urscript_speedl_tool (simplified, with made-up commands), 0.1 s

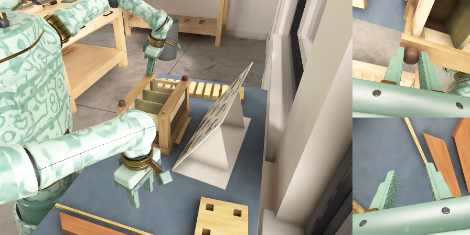R -83 528 386, -1 100 -1, -52 -1 -86, 44. L -110 488 990, -25 97 6, -24 0 -97, 23. Base. Camera 682, 0 60 80, 100 0 0

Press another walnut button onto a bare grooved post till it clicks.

right: speedl(in_tool([0.000, 0.000, 0.000, 0.00, 0.00, 0.00]), a=5)
right: rq_move(152)
left: speedl(in_tool([0.010, 0.003, 0.016, 0.00, 0.00, 0.00]), a=5)
left: rq_move(255)
set_base([0.000, 0.000, 0.00])
